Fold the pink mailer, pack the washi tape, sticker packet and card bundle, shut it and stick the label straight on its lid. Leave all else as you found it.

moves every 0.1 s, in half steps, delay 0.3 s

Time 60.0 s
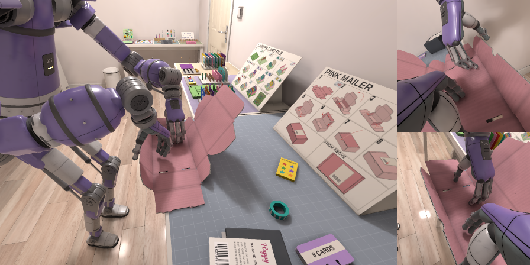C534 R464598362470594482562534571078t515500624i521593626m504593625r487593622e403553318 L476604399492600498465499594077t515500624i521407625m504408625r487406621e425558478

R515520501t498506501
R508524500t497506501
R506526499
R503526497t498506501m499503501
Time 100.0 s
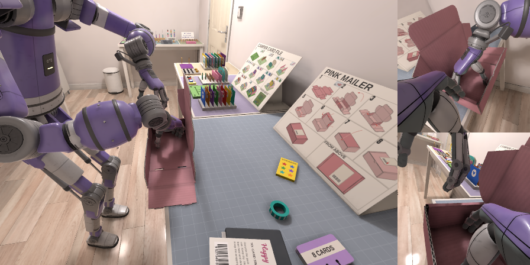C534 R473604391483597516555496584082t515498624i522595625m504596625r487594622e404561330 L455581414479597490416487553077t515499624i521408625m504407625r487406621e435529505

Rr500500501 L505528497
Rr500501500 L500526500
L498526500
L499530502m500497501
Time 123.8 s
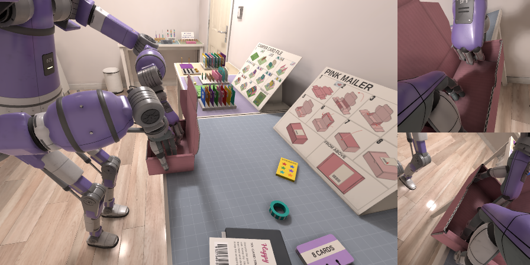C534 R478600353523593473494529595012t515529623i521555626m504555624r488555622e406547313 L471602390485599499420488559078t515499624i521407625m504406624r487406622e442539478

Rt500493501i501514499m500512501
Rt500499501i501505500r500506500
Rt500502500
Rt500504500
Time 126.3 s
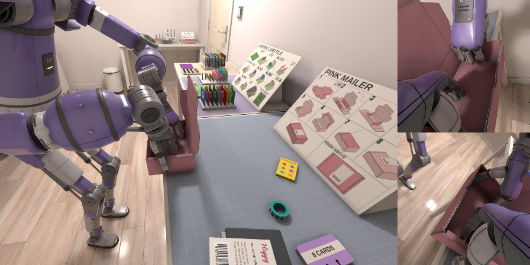C534 R478599353523593473494530595020t515520624i521555626m504556626r488555622e406546313 L471602390485599499420488559078t515499624i521407625m504406625r487406622e442539478

Rt502525493i498487493m500495496r501495498
Rt503531488i498482491m500492495r501494497 Lm500496503
Rt502525490 L492528508
R503506497t502522492i499483493m500492497 L491504504m500496503
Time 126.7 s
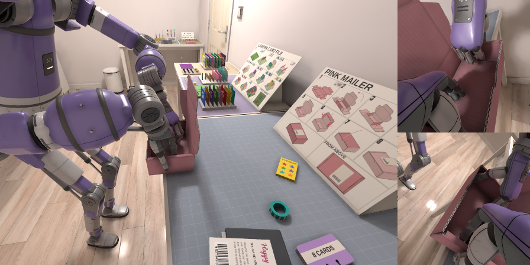C534 R478599354523593473494529595007t516530623i520552625m504553624r487553622e406547313 L471602390485599499420488559078t515499624i521407625m504406625r487406622e442539478

R503512495t502519494i498485494m500493498r501495498 L492470502
R501518496t501518495i498487495r501496498 L497442495m500500501e522466497
R499524496t501518495m501496499r501497499 L502422489m500503499e526458496
R499522496498502500500t501517495i499489496m501497499r500498499 L502422491501498504500m500504498e521462495
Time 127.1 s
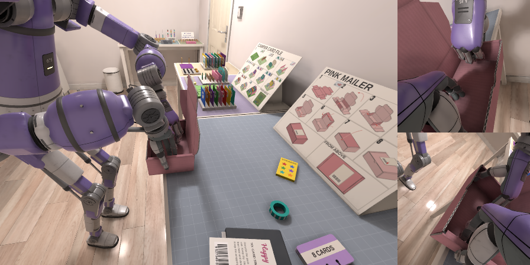C534 R479599353524593473494529595006t516530623i521550625m504551624r487551621e406547313 L469600391482598501421485559080t515499624i521407625m504402627r487406622e442538478

R501516496m501497499 L504422493t500497500i500502500m500496498r500501500
R516516500t501517495i499491496 L516454515501510498500t500491500i500508500m500500499r500507500
R534516506t501516495 L530488542501526494500t500487500i500513500m500507499r500512500
R544514512m500498499 L542504558500534492500t500487500i500512500m500512500r500512500
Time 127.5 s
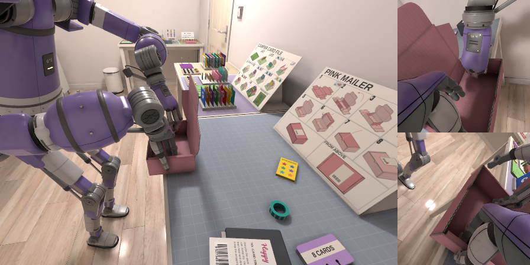C534 R479600354524593473495529596006t515529624i521549625m504550624r487550621e406547313 L470582389480598501420483558078t515499624i521407625m504404626r487407622e447530478

R547514516i499494497 L545506561500534492500t500489500i500512500m500512500r500512500
R547514516t502517496m500499500 L541508560500532492500t500490500i500510500m500512500r500511500
R547514516 L541508560500534492500t500497500i500505500m500512500r500505500
R547514516 L541508562500534492500t500499500i500503500m500511500r500504500
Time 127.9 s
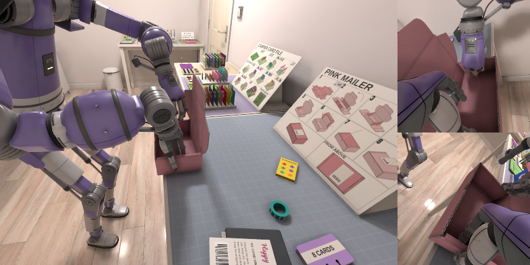C534 R487600356524593473495529596007t515527624i522547624m505550623r487550621e413548319 L478581400486599505434487574050t515484624i521423625m504414625r487421622e446526488

R547514516 L540508558500532492500t500498500m500505500e491482531
R533512511 L530506540501522494500t500501500m501500500
Lt500495499i500504499m500501499
L500502500500502500500t500498500i500501500m500502500
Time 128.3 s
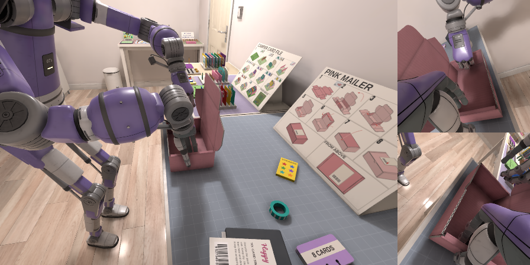C534 R497600359523593473495529595006t515527624i522547624m505549624r487550621e422547326 L486582414494600507454491588036t515479624i521429625m504428625r487428622e443523496

Lt500495500i500502500m500502500
Rt501514497i499495498 Lt500500501i500498501
Rt500506499i499498499m500499500r500499500 L502504500500504500500
R502512500500500502500t500499500i500501500m500501500r500501500 L503506497500510500500
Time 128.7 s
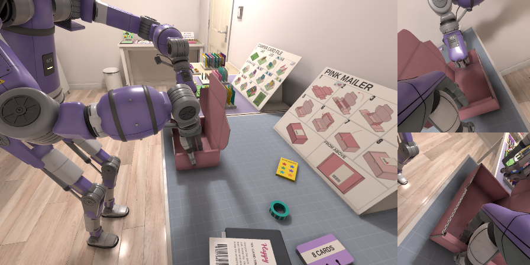C534 R499600360524593473495529595006t515527624i522548624m505550624r487550621e423546327 L488582416496600507458492590031t515476624i521431625m504429625r487429622e443522497

R504490499507498511500 L505506497500512500500
R505460497516498523500t500499500i501502500m500502500r500502500 L505506497500512500500
R505436495521496528500t500498500i500502500m500503500r500503500 L503506497500512500500
R505432495521494528500t500496500i500505500m500506500r500505500 L501506498500512500500
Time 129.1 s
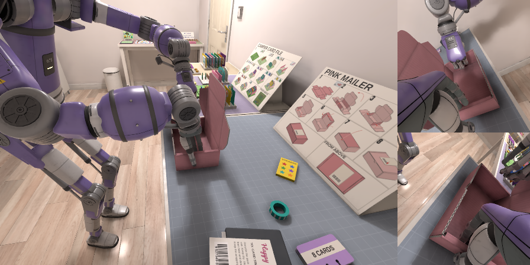C534 R499600360521595475493527596010t515525624i521549624m505551624r487551621e425545328 L488583415497600508463492593032t515477625i521430626m504429625r487429622e443522496

R510452479515496521500t500492500i500517501m500516501r500514500 L501504498500512500500
R518474461509498510500t500494500i500518501m500516501 L503506497500512500500
R515498466503500503500t500498500r500510501 L503512497500508500500
R510514479t500502500i499506500r500507501 L501520498
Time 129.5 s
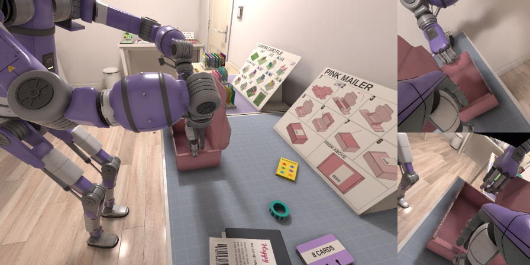C534 R500587358503599489486511598021t515521624i522556625m505559624r487558621e434537331 L489584415498600508472492596032t515477625i521430626m504429625r487429622e444523495

R502522491t500504500 L498524500
R501522498t500504500m499501500r500503500 L499526502
R500528498m499502501 L500526502
R501534498i500502501 L499536502i500499500
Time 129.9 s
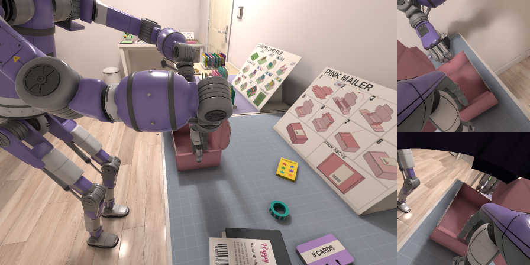C534 R502588353501600491486509599034t515520624i521569625m505569624r487570622e437534333 L489588414498600508475492597032t515477625i521430626m504429625r487429622e444525493

R501534496i500503501m500504503 L499536504505500503500i500497500
Rm500506504 Li500495501
R500516492i500506502m500507505 L498518509i500494502m500498502
R500494492 L498498509i500493503
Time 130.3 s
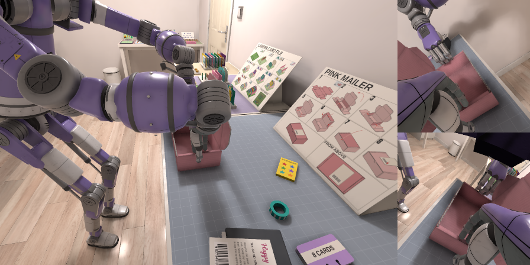C534 R502589354502600493486507599029t515523624i521567624m504566622r487571622e437533334 L490588413499600505475494597030t515477625i521433624m504431624r487429622e444526492

R501476494m499509506 L499480506
R500464498i500499500m499508504 L501464504i501496501m499500501e508474506
R500468500i500498499m500501500 L500466502i500501500m500501500
R500488500m500497498 L498488500i500502499
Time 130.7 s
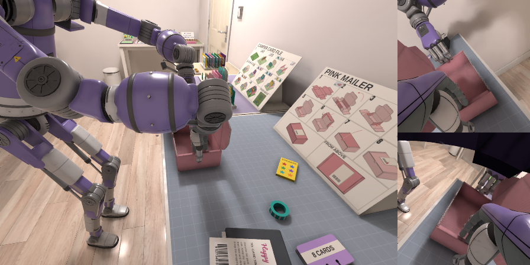C534 R502587353501600491486509599035t515523624i521573626m504572627r487571622e436534332 L489587414497600508475492597034t515477625i521427626m504429626r487429622e444525493

R500498500m500496498 Li500503499m500501499
hold
R500502498t500497500i500503500m500501499r500503500 L499500502
R499502486502510500500t500492500i500508500m500508499r500508500 L490496517496488501500
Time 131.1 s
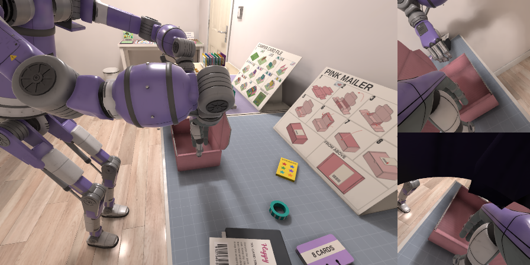C534 R502582353501600491486509599033t515523624i521571625m504572626r487571622e436533331 L489582414497600508475491597033t515477625i521429625m504430626r487429622e445522494

R497504468502524500500t500487500i500513500m500513499r500513500 L482490537492474502500
R496506458502530500500t500486500i500514500m500514500r500514500 L474488547490468502500
R496506456504532499500i500509500 L472488550490466502500
R496506456504532499500 L476488549490464502500
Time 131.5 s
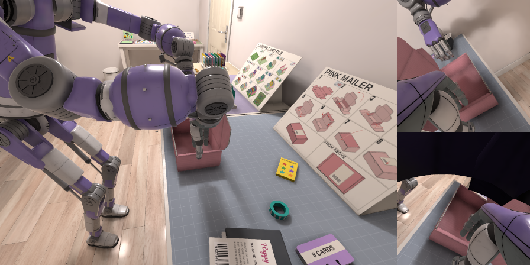C534 R502583349501600491495509599049t515516624i521579625m504579625r487579622e434534329 L488581418496600506466494594032t515477625i521430625m504430625r487429622e442522500

R496504458502530500500 L480486546490466502500
R496504458501530498500 L486486544488466503500
R496506458503530497500 L492488545488466503500
R496506458504532499500 L498488544490466502500
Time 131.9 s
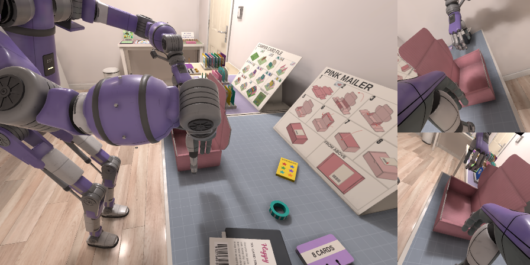C534 R501584340499600494519506598067t515506624i521588625m504588625r487588622e428536322 L482578429495600497443500582032t515477625i521430625m504430625r487429622e432521513

R498506455502532500500 L504486544490466502500e466488532
R497506453502532500500 L510486543490466502500e469486528
R496504458504530499500 L515486540490466502500
R496504458501530498500 L518486541490466502500
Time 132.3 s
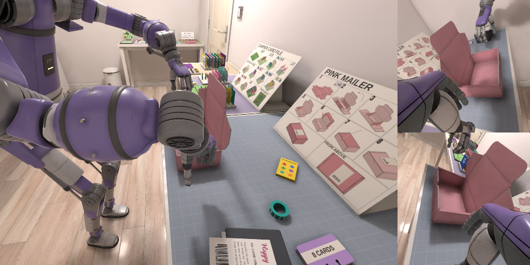C534 R500585330499600496542504591067t515506624i521588625m504588625r487588622e421538317 L482575438496599487423505564032t515477625i521430625m504430625r487429622e423519522

R496506458501530498500 L516488542490466502500
R496504456502532500500 L517486539490466500500
R496506458502530500500 L517486537490466500500
R498504472501520498500 L510492526494478501500
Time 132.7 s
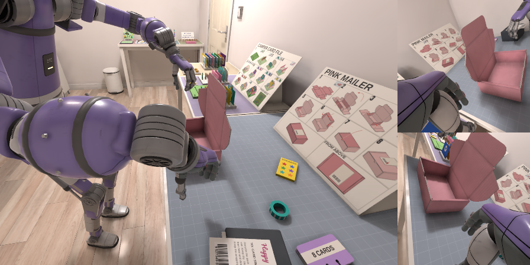C534 R500586321500600498562502578067t515506624i521588625m504588625r487588622e415539313 L485572447499598478409508541032t515477625i521430625m504430625r487429622e417518526

L505496511
hold
L500502500500500500500
L500502500
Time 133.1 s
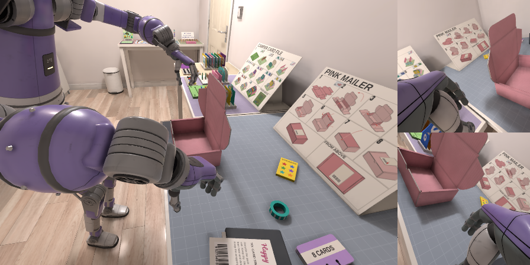C534 R499586315500600499573500568067t515506624i521588625m504588625r487588622e412540310 L488569452502596474404509525032t515477625i521430625m504430625r487429622e414518528

R500500500
hold
hold
R498498500e498494492
hold
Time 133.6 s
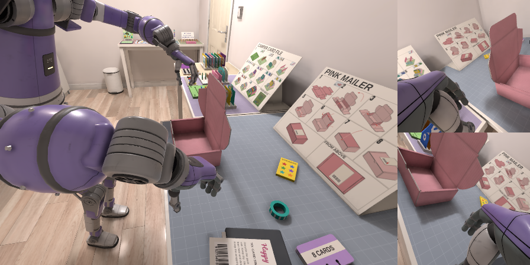C534 R499586315500600499573500568067t515506624i521588625m504588625r487588622e412539310 L488570452502596474404509525032t515477625i521430625m504430625r487429622e414518528

hold
R500500502
L500500500
B501499501
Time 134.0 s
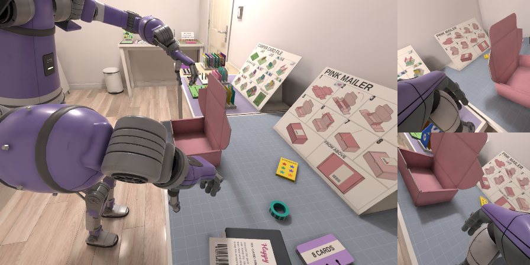C534 R499586315500600499573500568067t515506624i521588625m504588625r487588622e411539309 L488570452502596474404509525032t515477625i521430625m504430625r487429622e414518528

B503495505
B507489511
B512483517
B516477523
B520473528
B522470532
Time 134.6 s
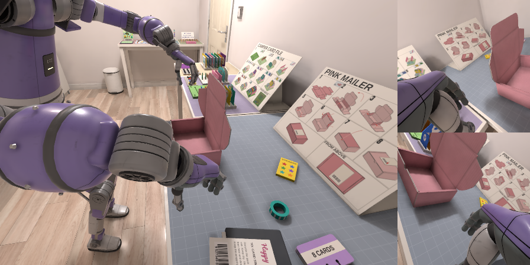C534 R503586315501600499572500570067t515506624i521588625m504588625r487588622e417539307 L489569452503596474403509523032t515477625i521430625m504430625r487429622e414518526

B523468534
B524466535
B524467534
B523469533
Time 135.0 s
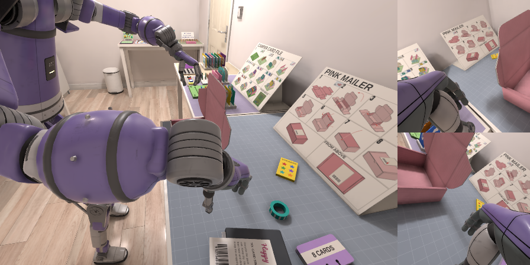C534 R520586316500600499565500576067t515506624i521588625m504588625r487588622e437539299 L494569451505596474401509514032t515477625i521430625m504430625r487429622e412518517

B521471531
B519474527
B515479521
B511484516
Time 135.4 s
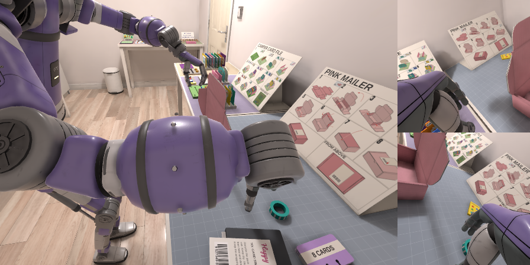C534 R540586318500600499557500582067t515506624i521588625m504588625r487588622e458539294 L500570450508596475400509504032t515477625i521430625m504430625r487429622e412518507

B506491510
hold
R496498502500500500500
R498498502
